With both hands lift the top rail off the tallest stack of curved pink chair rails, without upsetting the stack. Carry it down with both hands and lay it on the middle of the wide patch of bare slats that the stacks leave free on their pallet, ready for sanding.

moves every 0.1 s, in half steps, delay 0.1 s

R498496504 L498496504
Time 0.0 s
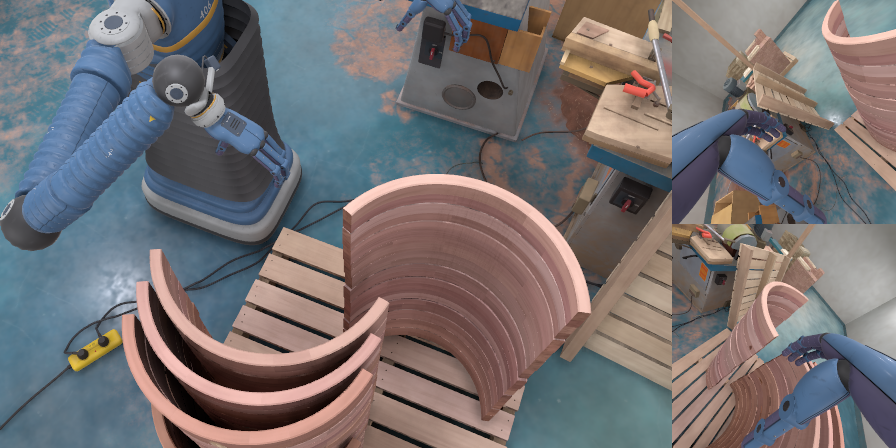C562 R454772428500600500593500462116t515473639i523611642m506611642r489611637e340795408 L548779518500600500407500538116t515527639i523389642m506389642r490388637e537768644

R502498504t500503501i500496500m500496500r500496500 L500496498498502498500t500497501i500504500m500504500r500504500
R510498503498502498500t500506502i500493500m500493500r500493500 L501496486498508498500t500494502i500507500m500507500r500507500
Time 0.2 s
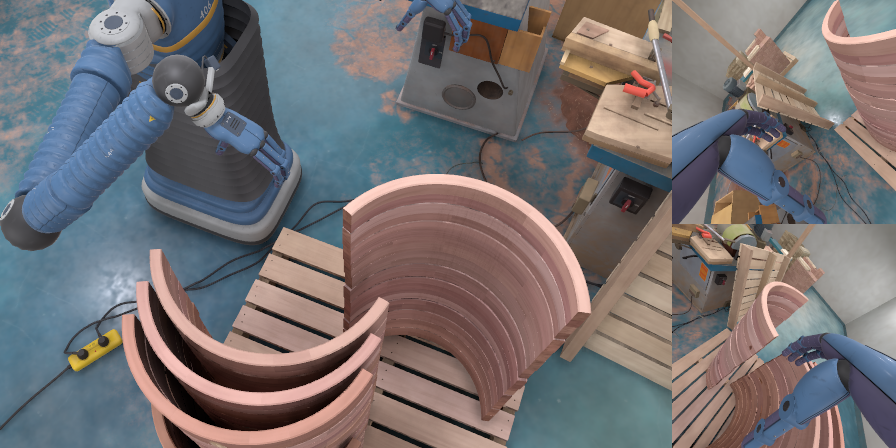C562 R454772428500600500593500462116t515474639i523610642m506610642r489611637e341795408 L548779517500600500408500538116t515526639i523390642m506390642r490389637e537768644

R520502501498504496500t500509502i500490500m500490500r500490500 L502498472496514496500t500491502i500510500m500510500r500510500
R528504500498506496500t500510501i500490500m500489500r500489500 L505498460494518494500t500490501i500511500m500511500r500511500
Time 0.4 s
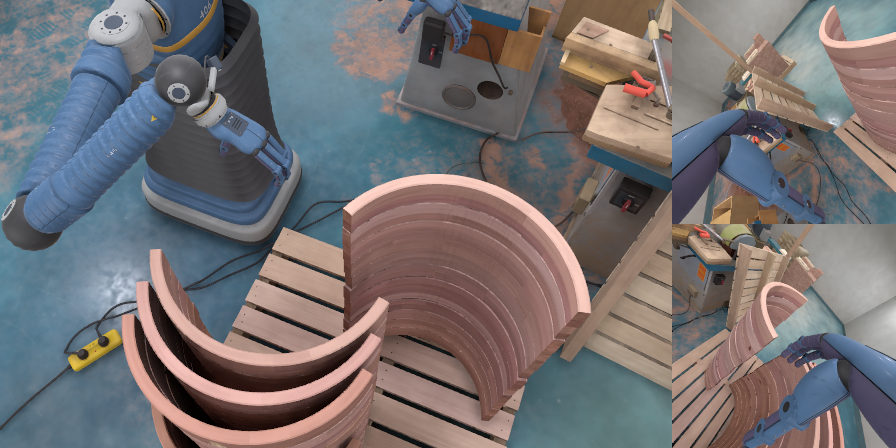C562 R457773428501600499592499461110t515479641i523604642m506604642r489605637e342795408 L548779514501600498410502543110t515521641i523396642m506396642r490395637e537769642

R536506499496508494500t500509503i500489500m500489500r500489500 L508498445491524493500t500491503i500511500m500511500r500511500
R544506501493510492500t500509501i500489500m500489500r500489500 L509498433489530491500t500491501i500511500m500511500r500511500
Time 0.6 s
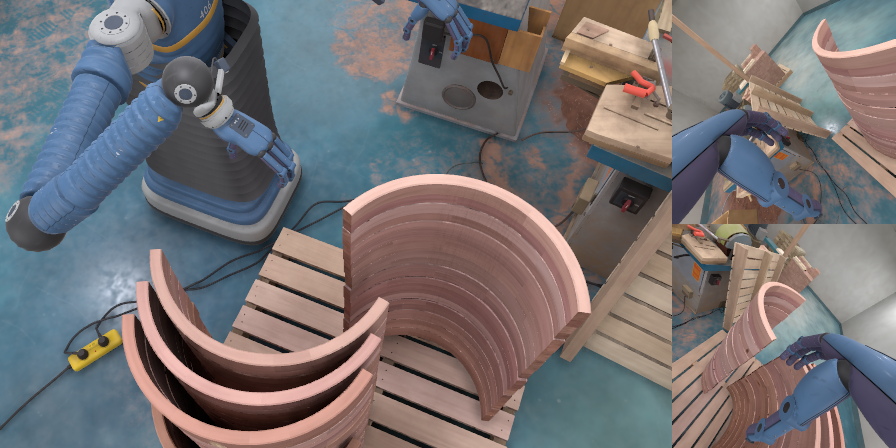C562 R461774427503600498591497458097t515485642i523597642m506597642r490597637e344795408 L549779508504600496414505550097t515515642i523403642m506403642r490403637e537770639

R550506500493510492500t500506500i500495500m500495500r500495500 L511500427489532491500t500495500i500505500m500505500r500505500e501524456
R554506500495510492500t500506499i500496500m500496500r500496500 L511498423487532491500t500494498i500504500m500504500r500504500e499522456
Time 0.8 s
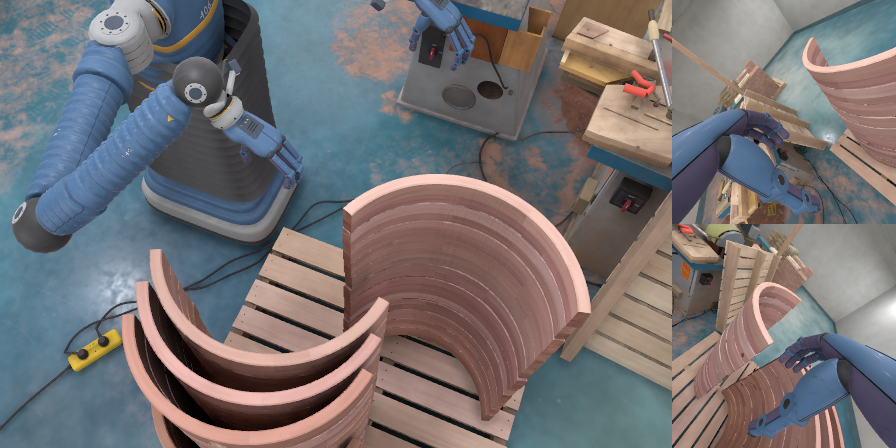C562 R466775427505600496589493455085t515491643i523591642m506591642r490592637e348795407 L551780500506599492421510560085t516509643i523409642m506409642r490408637e537772635

R554506498495512492500t499501501m500499500 L510498421487534489500t499499501m500501500e498526450
R554510498493512492500t500504502i500493500m500495500 L510504419487534489500t500495503i500507500m500505500e496532450
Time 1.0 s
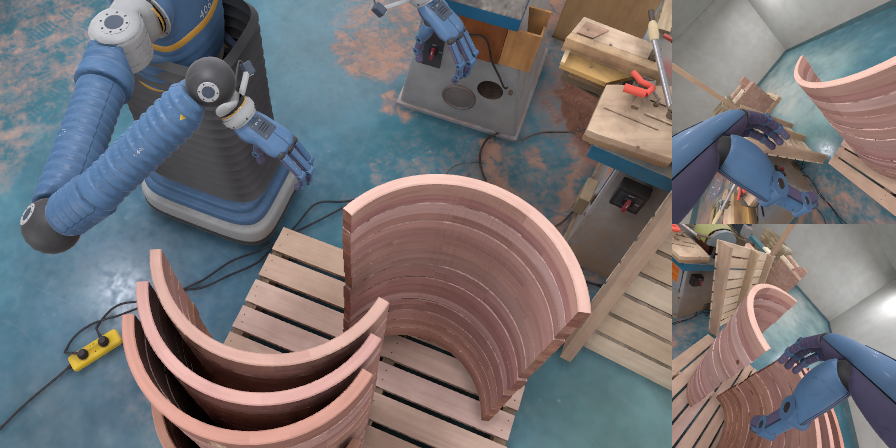C562 R472776426508600494587490451083t515491643i523590642m506590642r490591637e353796407 L552780490508599487429515569084t515508643i523410642m506410642r490409637e537775631

R554504498493510492500t500496500i500499500m500499500 L512498419487534489500t500504501i500501500m500501500
R552506500493510492500t500501498 L512498421487534489500t500499498i500499500
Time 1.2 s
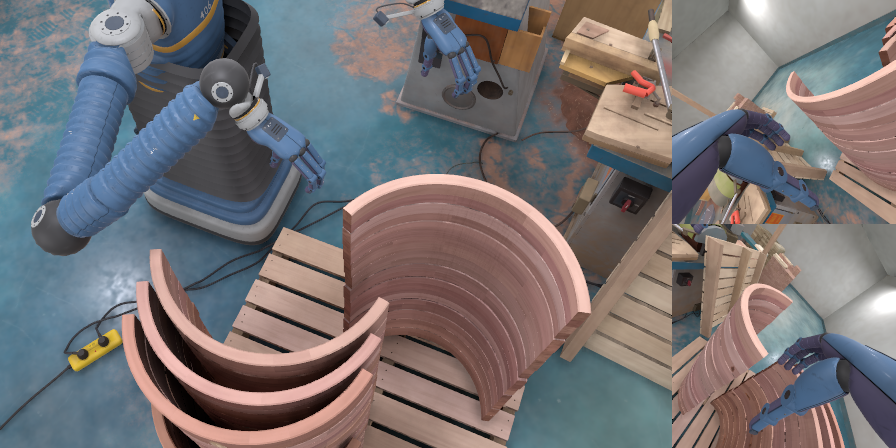C562 R479777426510599492584487448080t515492644i523586642m506588642r490590637e358796406 L554780481510598482439521577079t515507645i523414642m506412642r490410637e536777626

R552508500493510492500t500504499i500499500m500499500 L513502423487534489500t500497499i500501500m500501500
R552508498493512490500t500503498i500501500m500501500 L513502425487534491500t500487501i500506500m500503500
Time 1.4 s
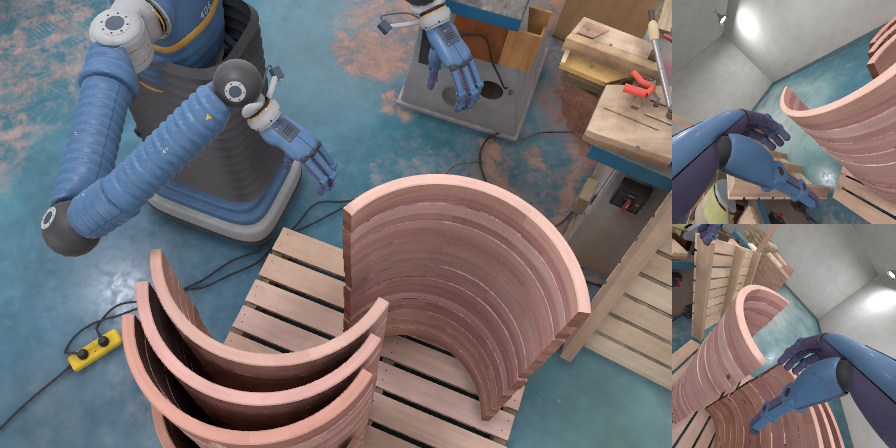C562 R484778425512599489582484445082t515491643i523588642m506589642r490590637e363797406 L555780472511597476450526583083t515509643i523412642m506411642r490410637e536780620

R552508500493512490500i500501500 L511504425487534491500t500498498i500499500m500499500
R550508500493510492500t500500499e534504502 L511502427487532489500t500500499i500499500m500499500e486532439
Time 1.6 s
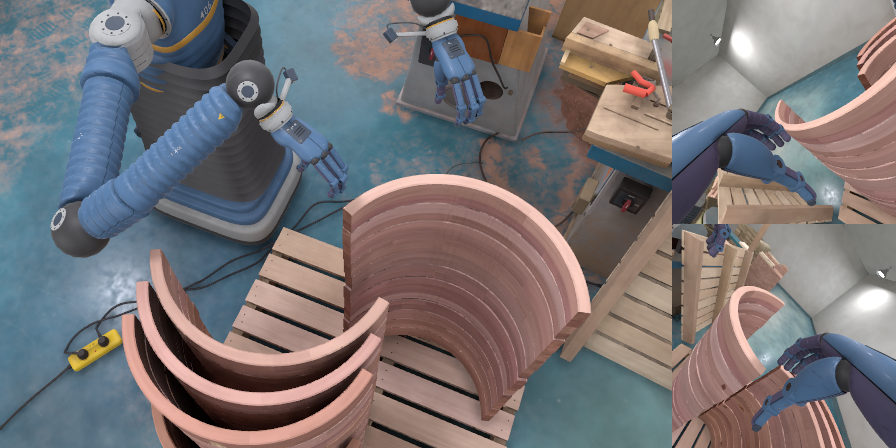C562 R490780424515598486579480442080t515493642i523588642m506589642r490590637e367798406 L557781463511595471462531587072t515501644i523416642m506413642r490410637e535784614

R546508501493510492500 L511504433487532489500t500505497i500495500m500498500e484530439
R542508499495510492500 L512504437487534491500m500499500e480534439
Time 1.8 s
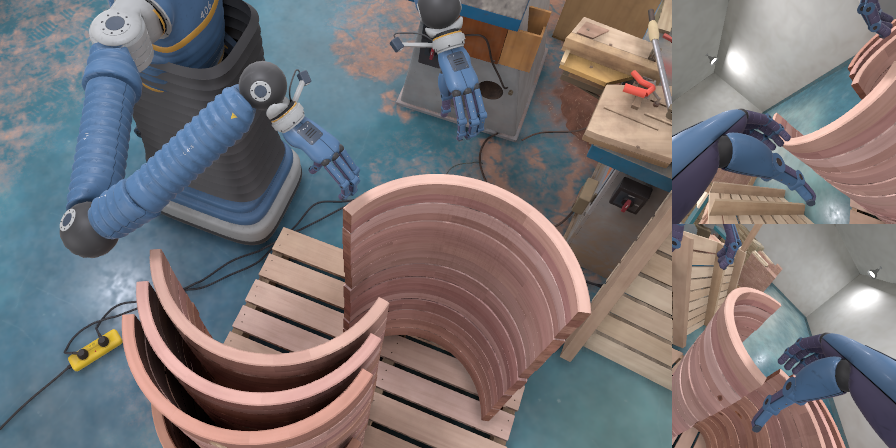C562 R496781424517597484576476439080t515494641i523589642m506589642r490590637e371798406 L558782455511593466474536590078t515505642i523413642m506412642r490410637e533786608

R542510501495510492500 L510508439487534491500
R540508499493512492500 L510506443487534489500
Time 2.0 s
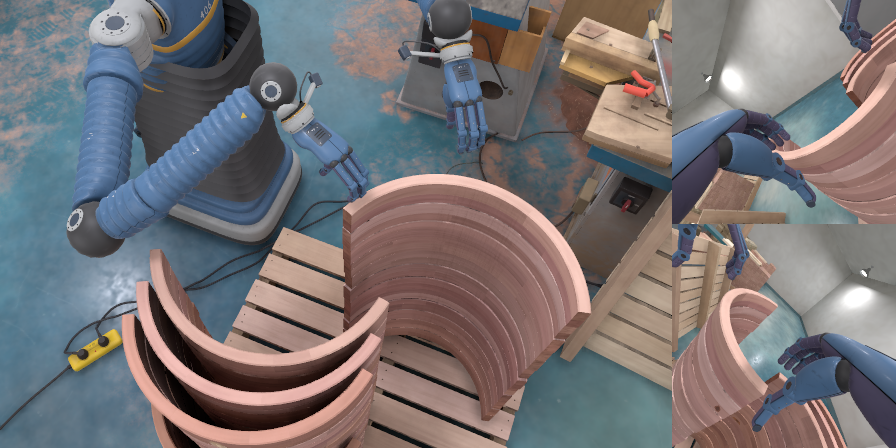C562 R501782423519596482573474437080t515494641i523589642m506589642r490590637e374798407 L559783448509592461487540591080t515506642i523411642m506411642r490410637e531789602

R534512502493510492500 L508510449487532489500t500501500
R528508502493510492500 L507510457487530491500e474526438
